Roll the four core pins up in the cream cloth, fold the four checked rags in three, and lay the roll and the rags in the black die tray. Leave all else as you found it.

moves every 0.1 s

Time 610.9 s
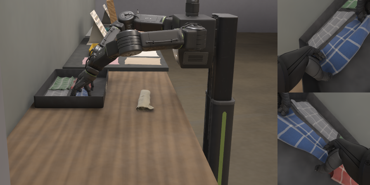C516 R431634742513599501401513495051t512508605i518572605m503573605r490571602l477574592e483551801 L433634695513599501599487502052t513492605i518428605m504427605r490429602l476427592e490557638

R501501501 Li500499500m499494500
Lt500501500
R500501501t500496500i500503500m500508500r500503500l500503499 Lt500503500i500498500m499495501r500497500l500497499
L500500500m499495500
R500501500i500502500 Li500498500
hold
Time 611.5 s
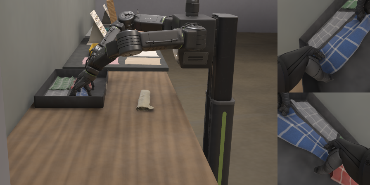C516 R431634742513599501401513495059t512504605i518575605m503577605r489575602l477577591e483551801 L432634696513599501599487502059t513496605i518425606m503423605r490425602l476423591e490557638

Rt500497500i500503500m500507501r500503500l500502499 Lt500503500i500497500m500495501r500497500l500498499
hold
Rt500497500i500503500m500508501r500504500l500503499 L500500500t500504500i500497500m500495501r500496500l500497499
R500501500t500497500i500503500m500508500r500504500l499505498 Lt500504500i500497500m500494500r500496500l500495498
Rt500496500i500503500m500509500r500504500l499505498 Lt500504500i500496500m501494500r500496500l500495498
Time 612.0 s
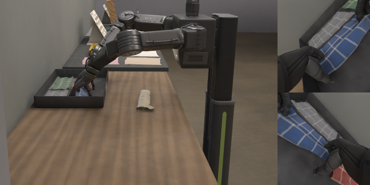C516 R431633742513599501401513495069t512499605i518580605m503582605r489580602l477580590e483551801 L432634696513599501599487502069t513501605i518421606m503418605r489420602l477420590e490557638

Rt500496500i500504500m500509499r500504500l500505498 Lt500504500i500496500m501493500r500496500l500496498
R500501500 L500500500i500497500m501494500
Rt500498500l500502499 Ll500498499
L500501499
Rm500502501
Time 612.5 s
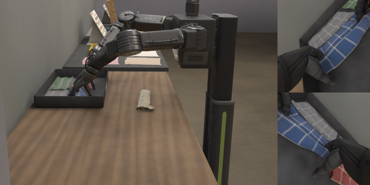C516 R430633742513599501401513495077t512495605i518583605m503587605r489584602l477583588e483551801 L432634695513599501599487502076t513504605i518417606m504413605r489417602l477418589e490557638

Rm500501501 Lm500499500
Rm500500501 Lm499500500
Lm499501500
Rm500499500
Rm500498500 Lm499502500
R501498501500499500500t500502500i500498500m500496500r500498500l500499501 Lm499502500
R501492500500496502500t500503501i500497501m500499501r500495500l500496502 Lm499503500
R500486500499493505500t500509501i500494501m500497501e503492507
R499483500499490508500t500503499i500497500m500495500l500498501e504490509
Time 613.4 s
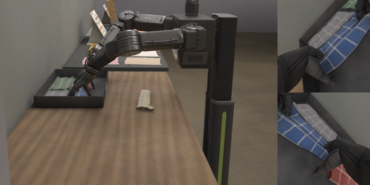C516 R430632742512599501401512492073t512497605i518581606m503585606r489580602l477581590e483550802 L432634695513599501599487502075t513504605i518417606m503415605r489417602l477418589e490557638

R499484498498489509500t500500499i500497500m500496500r500498500l500499500 L502500500m500502501
R498489495497487510500t500499499m500496500
R496493489496487511500t500502500i500498500m500495500r500498500l500499501 Lm500502501
R495496481495486512500i500499500m500499500
R494497474495485512500t500509501i500496500m500499500r500497500l500498501
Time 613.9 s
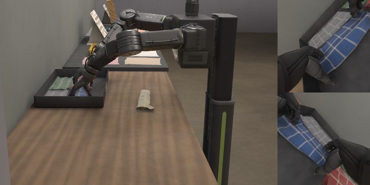C516 R428627739496600498404496473062t512502605i518576606m503578606r489577602l477578590e484549805 L432634695513599501599487502075t513504605i518417606m503416605r489417602l477418589e490557638

R494497469495485512500t500502500i500498500m500497500 Lm500502500
R494498468495485512500t500503500i500499500m500498500r500497500l500497501e496514491 Lm501502500
R495499471495486512500t500497499e496515492
R497499477495487512500i500501500r500498500l500498501
R498500485495488511500t500505500i500497500m500498500
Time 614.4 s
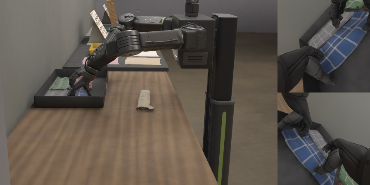C516 R424626726481597488414477455058t512504605i518575606m503576606r489574602l477575592e483555803 L432634695513599501599487502074t513504605i518417606m504418605r489417602l477418589e490557638

R500507492496490508500t500502500i500500499
R500517496t500504500m500499500 Lm500501501
R501521499499498502500t501511499i500495500m500496499
R501515499t500501500i500498501m500499500r500498500l500498500
Rt500497500i500499500m500498500r500499500l500499500
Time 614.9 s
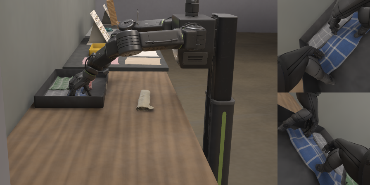C516 R424632724475595483420470448046t513513604i518571606m503572605r489573602l477574592e484563803 L432634695513599501599487502074t513504605i518417606m503418605r489417602l477418589e490557638

hold
Rr500501500l500501500 Lm500500501
Rt500498500
Lm500499500
hold
R501500500
R501501500l499501500
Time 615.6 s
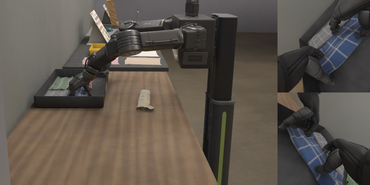C516 R424632724475595483420470448052t513507605i518572605m503572605r489573602l477574592e484564803 L432634695513599501599487502074t513504605i518417606m503418605r489417602l477418589e490557638

hold
R501502500
R503501500l500501500 Lm500499500
R505501501
R507501501
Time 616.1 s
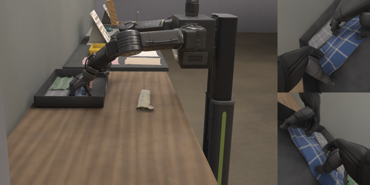C516 R425633724475595483420470448052t513507605i518572605m503572605r489573602l477575592e484564804 L432634695513599501599487502075t513504605i518417606m503417605r489417602l477418589e490557638

R507501501
R507501500
R508501500 Lm500499500
R508501500
R507501500t501497500
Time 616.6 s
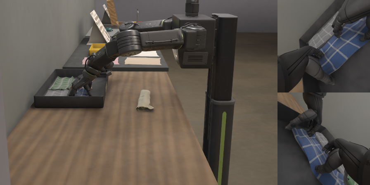C516 R428633724475595483420470448051t512509605i518572605m503572605r489573602l477575592e485565805 L432634695513599501599487502075t513504605i518417606m503417605r489417602l477418589e490557638

R507501501
R507501501t501496500
R508501501
R507501500t501495500
hold
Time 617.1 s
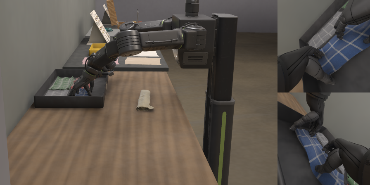C516 R430633724475595483420470448051t512509605i518572605m503572605r489573602l477575592e485566806 L432634695513599501599487502075t513504605i518417606m503417605r489417602l477418589e490557638

R503501500t501494500 Lm500498501
hold
hold
Rt501494499 Lm500498500
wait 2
Rt500495500
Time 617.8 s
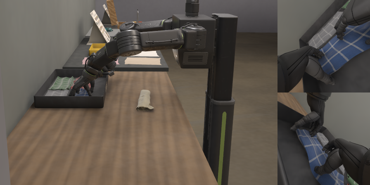C516 R430633724475595483420470448053t513506604i518572605m503572605r489573602l477575592e486566807 L432634695513599501599487502075t513504605i518417606m503417605r489417602l477418589e490557638

R501495501501501499500
R500484502502504497500
R500479505503508494500
R500481507504511491500t499502500
R500487511504514489500t499504500
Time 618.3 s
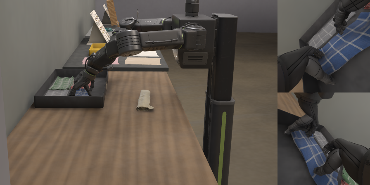C516 R430628726481598489413478455056t513503604i518572605m503572605r489573602l477575592e485560806 L432634695513599501599487502075t513504605i518417606m503417605r489417602l477418589e490557638

R499491515504515488500e496477492 Le499500501
R498493519504516487500 Lm500498500
R498494523505517486500
R499495525505517486500
R500496526504516487500
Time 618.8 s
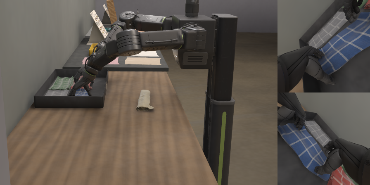C516 R430625735498600497403498477053t512506604i518572605m503572605r489573602l477575592e484551804 L432634695513599501599487502075t513504605i518417606m503417605r489417602l477418589e490556638

R500497526504514488500
R499498525503512490500
R500499520503509493500
R500500513502505496500 Lm500499500
R500500505501502498500
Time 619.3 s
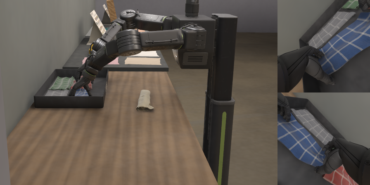C516 R430625743510600500401510491053t512506604i518572605m503572605r489573602l477575592e485549806 L432634695513599500599487502075t513504605i518417606m503417605r489417602l477418589e490556638

hold
R501499500
hold
R501499500
R499501498500500499500
R497503496500501497500
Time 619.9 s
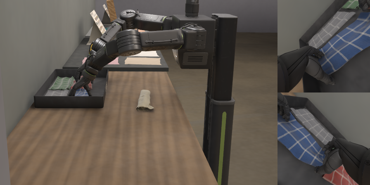C516 R430625743511599500401511491053t512506604i518572605m503572605r489573602l477575592e485549806 L432634695513599500599487502075t513504605i518417606m503417605r489417602l477418589e490556638

R496506495500501495500
R495509495501501494500
R496512496501501494500e494506485
R497513497501501494500e495505486
R499513498
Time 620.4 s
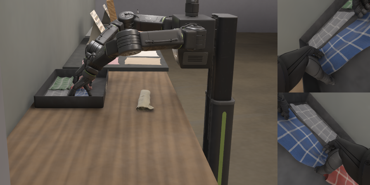C516 R428630742520598501402520493053t512506604i518572605m503572605r489573602l477575592e483551801 L432634695513599501599487502075t513504605i518417606m503417605r489417602l477418589e490556638

R500513499
R501509500
hold
R501501500
Lm500499500
hold
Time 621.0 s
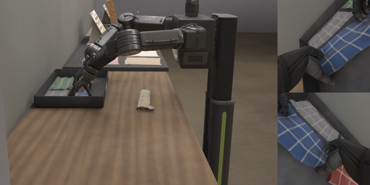C516 R428633741521598501402521493053t512506604i518572605m503572605r489573602l477575592e482553799 L432634695513599501599487502075t513504605i518417606m503417605r489417602l477418589e490556638

Lm500500501
Lm500500501
R501500500
R501501500
R501502500
R500502500 Lm500500499
R497502500
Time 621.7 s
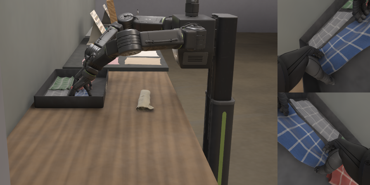C516 R428633741520598501402520493053t512506604i518572605m503572605r489573602l477575592e482553799 L432634695513599501599487502075t513504605i518417606m503417605r489417602l477418589e490556638

R495502500
R494501500m500501500
R494500501 Lm500500501
R493501501
R493501501m500502500
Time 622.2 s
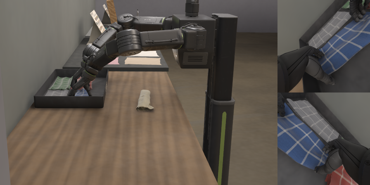C516 R425634742520598501402521493053t512506604i518572605m503571605r489573602l477575592e482554798 L432634695513599501599487502075t513504605i518417606m503417605r489417602l477418589e490556638

R493501501m500503500
R493501500
R493501500
R495501500m500503501
R497501501m500504501r500500501
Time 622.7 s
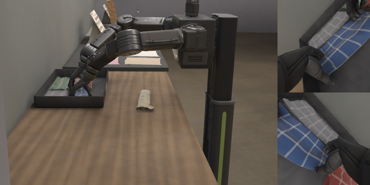C516 R422634742520598501402520493053t512506604i518572605m504571605r489573602l477575592e481556796 L432634695513599501599487502075t513504605i518417606m503417605r489417602l477418589e490556638

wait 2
Rm499504501
hold
R501500500t500501500l500499500
R501495500m500504501r500500499
R502490501t500502500i500499500m500502501r500498499l500498500 Lm499501501
R503486501m500500501r500499500l500498500
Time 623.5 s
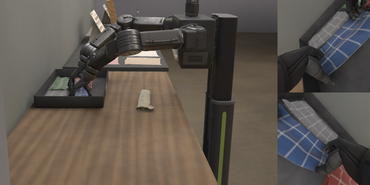C516 R421633742520598501402520493053t512507604i518572605m503574606r489572602l477571593e481555796 L432634695513599501599487502075t513504605i518417606m503417605r489417602l477418589e490556638

R506484501t500503500i500497500m500497500r500498500l499502499
R509485501500500499500t500502500i500499500m500498499r500497500l499500499
R514488502499500498500t500507500i500497500r500495500l499499498
R518491504500500497500t500502500m500498499r500498500l499505498
R521493505500500497500t500502500m500499500r500497500l499500498
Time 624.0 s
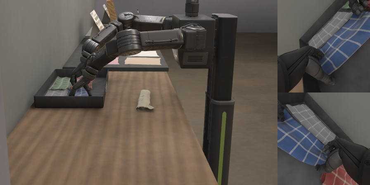C516 R425627743522598501403522493045t512512604i518569605m503571605r490567602l477568593e482552800 L432634695513599501599487502075t513504605i518417606m503417606r489417602l477418589e490556638

R522495506t501508500i500495500m500496500l500499499e504493511 Lm501500500
R521497506500500498500t500501500i500497500m500496500e504493510
R515498504t500504500m500499500
Rt500497500m500497500
hold
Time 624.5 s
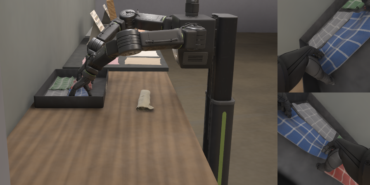C516 R432626744524597501403524493038t513515604i518565605m503567605r490566602l477567592e484549805 L432634695513599501599487502075t513504605i518417606m504417605r489417602l477418589e490556638

hold
hold
R502504500
R503509500500501500500
R503511500
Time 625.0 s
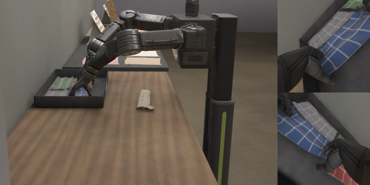C516 R433628744525597501403524493039t513513604i518565605m503565605r490566602l477567592e484550805 L432634695513599501599487502075t513504605i518417606m504417605r489417602l477418589e490556638

R501510500
R498508499 Lm500500499
R496507499
R494507499
R493506500 Lm500500501
